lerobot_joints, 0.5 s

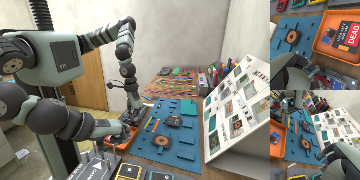R joints 139 56 3 120 -7 -2 -87, 461 -244 92, 15 14 -98, 69 69 21, 29, tips 13 11 91, 13 67 91, 6 37 62, -8 34 55. L joints 109 4 58 100 50 -2 -26, 421 -12 46, -36 20 -91, -77 49 41, 5, tips 11 -30 105, 19 -47 104, 5 -47 105, -9 -36 47. Torso joints 719. Base. Camera 614 -508 381, -29 88 -38, 95 29 -6
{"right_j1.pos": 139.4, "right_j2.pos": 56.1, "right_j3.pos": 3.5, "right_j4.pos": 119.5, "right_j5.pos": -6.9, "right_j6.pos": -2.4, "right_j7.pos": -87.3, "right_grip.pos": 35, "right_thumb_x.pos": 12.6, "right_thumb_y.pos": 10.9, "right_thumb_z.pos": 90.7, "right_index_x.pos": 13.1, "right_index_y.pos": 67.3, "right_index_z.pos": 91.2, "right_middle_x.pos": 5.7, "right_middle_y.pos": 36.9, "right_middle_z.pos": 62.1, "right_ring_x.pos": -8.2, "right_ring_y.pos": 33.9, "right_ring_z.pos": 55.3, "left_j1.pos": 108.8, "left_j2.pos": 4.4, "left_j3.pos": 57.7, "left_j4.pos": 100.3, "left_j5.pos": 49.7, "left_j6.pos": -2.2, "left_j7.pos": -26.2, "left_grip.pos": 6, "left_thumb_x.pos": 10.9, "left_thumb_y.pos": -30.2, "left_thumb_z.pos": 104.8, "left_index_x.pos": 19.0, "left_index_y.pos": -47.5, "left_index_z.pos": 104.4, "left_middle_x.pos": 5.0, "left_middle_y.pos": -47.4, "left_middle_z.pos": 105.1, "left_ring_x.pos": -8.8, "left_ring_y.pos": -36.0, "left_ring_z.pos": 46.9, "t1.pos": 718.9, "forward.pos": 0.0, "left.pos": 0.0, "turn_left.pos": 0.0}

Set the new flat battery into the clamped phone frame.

{"right_j1.pos": 139.5, "right_j2.pos": 56.1, "right_j3.pos": 3.4, "right_j4.pos": 119.6, "right_j5.pos": -6.8, "right_j6.pos": -2.3, "right_j7.pos": -87.3, "right_grip.pos": 36, "right_thumb_x.pos": 12.4, "right_thumb_y.pos": 10.3, "right_thumb_z.pos": 90.6, "right_index_x.pos": 12.7, "right_index_y.pos": 67.3, "right_index_z.pos": 90.9, "right_middle_x.pos": 5.7, "right_middle_y.pos": 36.9, "right_middle_z.pos": 62.2, "right_ring_x.pos": -8.2, "right_ring_y.pos": 33.9, "right_ring_z.pos": 55.4, "left_j1.pos": 111.4, "left_j2.pos": 8.7, "left_j3.pos": 58.6, "left_j4.pos": 109.4, "left_j5.pos": 47.9, "left_j6.pos": 6.5, "left_j7.pos": -23.1, "left_grip.pos": 0, "left_thumb_x.pos": 14.2, "left_thumb_y.pos": -39.3, "left_thumb_z.pos": 101.8, "left_index_x.pos": 18.5, "left_index_y.pos": -43.1, "left_index_z.pos": 102.9, "left_middle_x.pos": 5.0, "left_middle_y.pos": -44.5, "left_middle_z.pos": 103.6, "left_ring_x.pos": -8.7, "left_ring_y.pos": -35.8, "left_ring_z.pos": 47.2, "t1.pos": 718.9, "forward.pos": 0.0, "left.pos": 0.0, "turn_left.pos": 0.0}
